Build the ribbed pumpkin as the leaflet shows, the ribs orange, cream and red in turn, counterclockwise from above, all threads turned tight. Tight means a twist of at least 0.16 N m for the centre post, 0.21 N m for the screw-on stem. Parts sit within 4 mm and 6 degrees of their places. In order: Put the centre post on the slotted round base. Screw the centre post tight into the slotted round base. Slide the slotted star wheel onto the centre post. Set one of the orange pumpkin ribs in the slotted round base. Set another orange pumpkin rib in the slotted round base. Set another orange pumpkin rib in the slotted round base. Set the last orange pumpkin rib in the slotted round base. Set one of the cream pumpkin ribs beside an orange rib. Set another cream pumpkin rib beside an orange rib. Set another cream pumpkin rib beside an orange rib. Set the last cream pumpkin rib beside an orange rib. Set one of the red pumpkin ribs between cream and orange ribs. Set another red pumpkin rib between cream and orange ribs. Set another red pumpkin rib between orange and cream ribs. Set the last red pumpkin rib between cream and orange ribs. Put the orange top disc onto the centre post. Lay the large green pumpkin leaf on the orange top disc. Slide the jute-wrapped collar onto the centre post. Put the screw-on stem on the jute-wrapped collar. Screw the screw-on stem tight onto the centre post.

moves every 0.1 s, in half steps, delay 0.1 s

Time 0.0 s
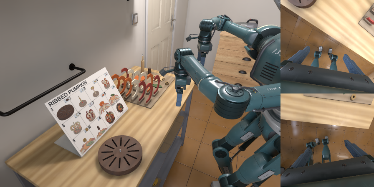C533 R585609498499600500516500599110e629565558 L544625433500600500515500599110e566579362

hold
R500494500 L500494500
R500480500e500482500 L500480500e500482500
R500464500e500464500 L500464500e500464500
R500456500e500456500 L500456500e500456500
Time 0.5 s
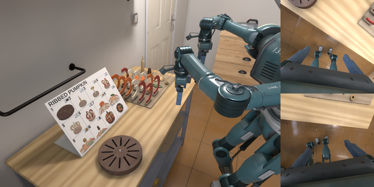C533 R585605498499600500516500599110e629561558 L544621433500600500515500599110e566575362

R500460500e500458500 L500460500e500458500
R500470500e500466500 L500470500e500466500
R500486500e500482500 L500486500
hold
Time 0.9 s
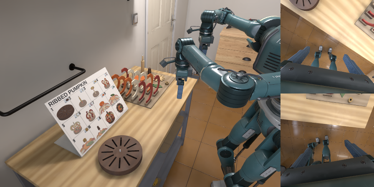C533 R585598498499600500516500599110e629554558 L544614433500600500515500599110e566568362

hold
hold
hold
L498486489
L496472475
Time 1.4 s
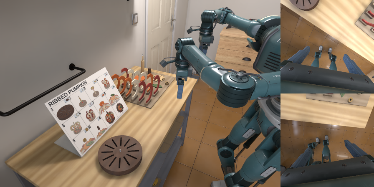C533 R585598498499600500516500599110e629554558 L544614433500600500516500599110e566568361

L493454459
L491442448
L492448452
L496464469e506476477
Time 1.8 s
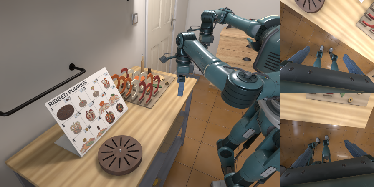C533 R585598498499600500516500599110e629554558 L542604423500600500515500599110e568563354

L498482487e504478489
L499496496e501490496
hold
hold
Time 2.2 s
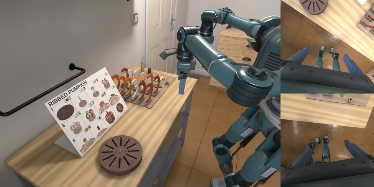C533 R585598498500600500516500599110e629554558 L542600421500600500516500599110e569561352

hold
B502498506
B504493518
B508488531
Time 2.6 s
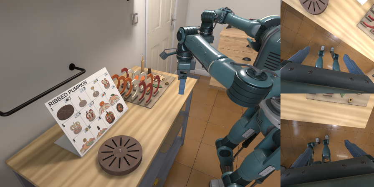C533 R584598498499600500515500599110e625554558 L542601420500600500514500599110e570561351

B511484543
B514481553
B516478562
B518475568
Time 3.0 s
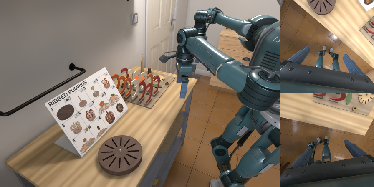C533 R571598494499600500501500600110e601554560 L540601411500600500501500600110e578561346

B520473573
B521473576
B521473577
B520474574
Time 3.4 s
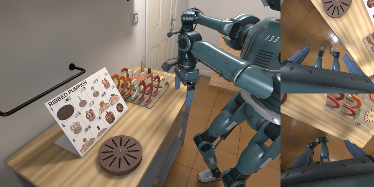C533 R551598484499600500479500598110e566554555 L540601396500600500478500598110e592561342

B518475570
B517477564
B515480556
B512484545
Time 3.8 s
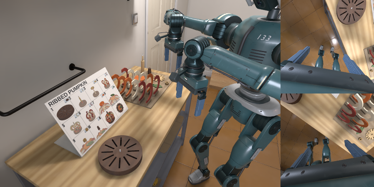C533 R536598471499600500460500591110e537554544 L543601383500600500459500591110e604561340

B508488534
B505492522
B502496510
hold
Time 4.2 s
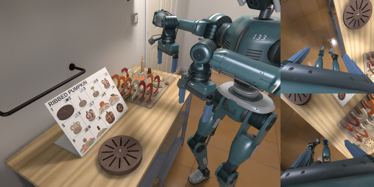C533 R530598465499600500451500587110e527554539 L545601377500600500451500587110e609561340

hold
hold
hold
hold
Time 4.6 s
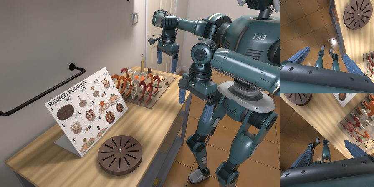C533 R530598465499600500451500587110e528554539 L545601377500600500451500587110e608561340

R497504520500506500460
R492510546500514500460
R484516579500524500460
R476522606500532500460
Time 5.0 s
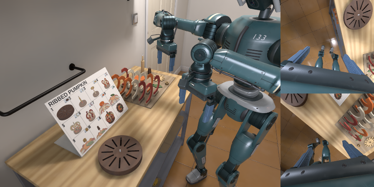C533 R528600474499600500460500592088e533556548 L545601377500600500451500587110e608561340

R474526618500536500466
R475526621500536500500
R475524623500536500500
R475526623502538501500
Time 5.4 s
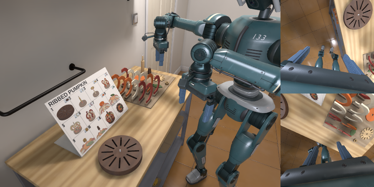C533 R523606501500600499486501599054e553562569 L545601377500600500451500587110e608561340

R475526623502538501500
R473526622500536500500e586518540 Le498500499
R473526622500536500500e577518528
R473526620502538501500e563516519
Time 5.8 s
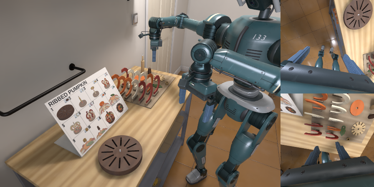C533 R518612527500600499514501599054e573566578 L545601377500600500451500587110e608561340

R473526622502538501500
R473526622500536500500
R475526623500536500500
R473526622502538501500e520504503
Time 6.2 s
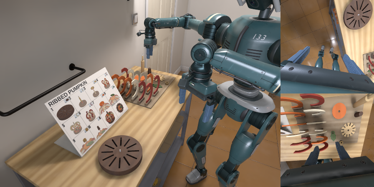C533 R512618554500600499541501591054e583567580 L545601377500600500451500587110e608561340

R472526624502538501500e508506501
R471526621502536501500e492498499
R471526621502536501500e480498497
R469524621502536501500e470502494
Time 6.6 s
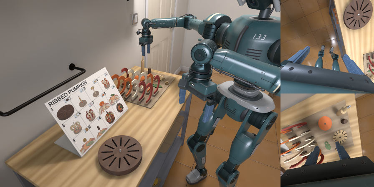C533 R507624581500600500565500576054e582567580 L545601377500600500451500587110e609561340

R469524621502536501500
R471524615502536501500
R477518587502528501500
R484512556501518503500
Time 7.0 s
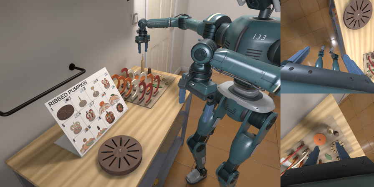C533 R503628605501600500582499558054e572566578 L545601377500600500451500587110e608561340

R489506526501508503500
hold
R496500501500500500500
hold
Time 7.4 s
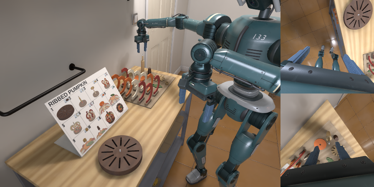C533 R501629608500600500584500555054e569566577 L545601377500600500451500587110e608561340

hold
hold
hold
R506514502
R513532505
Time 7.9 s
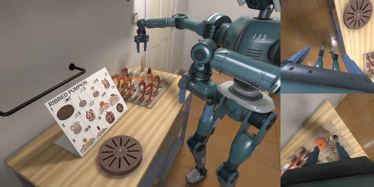C533 R501629608500600500584500555054e569566577 L545601377500600500451500587110e608561340

R511552504
R506562502e489508496
R500568500e482512491
R500566500
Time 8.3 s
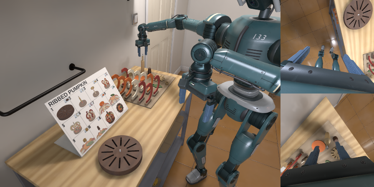C533 R503641609500600500584500555054e567567576 L545601377500600500451500587110e608561340

R500556500
R502542501
R500522500
R500508500
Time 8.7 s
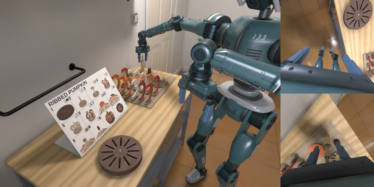C533 R503652609500600500584500555054e563568574 L545601377500600500451500587110e608561340

hold
hold
R500500500500500500460
R502500501500500500460
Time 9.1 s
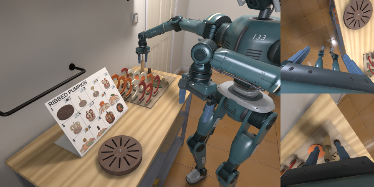C533 R503652609500600500584500555054e562568574 L545601377500600500451500587110e608561340

R502500501500500500460
R500500500500500500460
hold
hold
